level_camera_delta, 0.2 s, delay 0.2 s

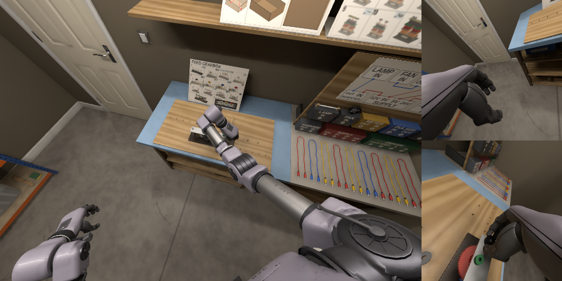R 118 747 427, 0 100 0, 95 0 -32, 18, tips 16 29 124, 22 62 124, 5 62 124, -12 43 55, -28 40 51. L -477 665 -10, 0 100 0, 49 0 -87, 44, tips 15 -18 124, 23 -76 126, 5 -76 125, -13 -76 122, -34 -77 109. Base. Head -29 62. Camera 871, 0 88 47, 100 0 0

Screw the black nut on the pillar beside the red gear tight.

R500495500500496500502t499499500i500501500m500501500r500499501l500500500 L500500500500500500501t500501500i500500500r500500500l500500500 B500500500 E500499
